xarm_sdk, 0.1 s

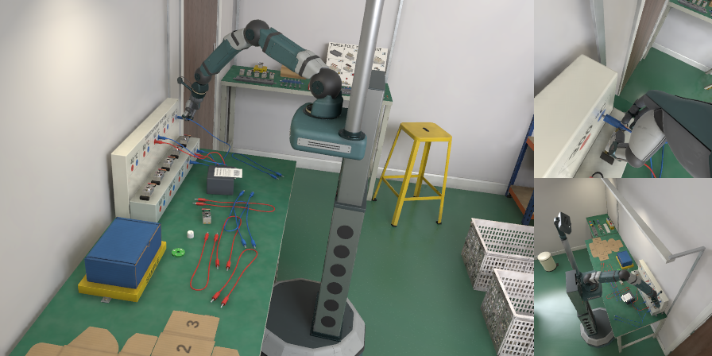R 680 -245 983, 29 49 -82, 7 -86 -50, 8, tips 18 30 106, 18 64 108, 7 43 74. Base. Camera -49 1718 1824, 15 -87 -47, -97 -21 8
arm.set_servo_cartesian([679.9, -245.0, 982.7, -148.8, -16.6, -5.2])
arm.set_gripper_position(73)
arm.move_thumb(18.0, 30.3, 106.1)
arm.move_index(17.7, 63.9, 108.1)
arm.move_middle(6.7, 43.2, 73.9)
base.move(0.0, 0.0, 0.0)

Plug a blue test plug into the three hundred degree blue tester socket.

arm.set_servo_cartesian([679.9, -245.1, 982.5, -148.9, -16.4, -5.3])
arm.set_gripper_position(70)
arm.move_thumb(18.0, 29.9, 106.0)
arm.move_index(17.7, 63.6, 108.2)
arm.move_middle(6.7, 43.2, 74.2)
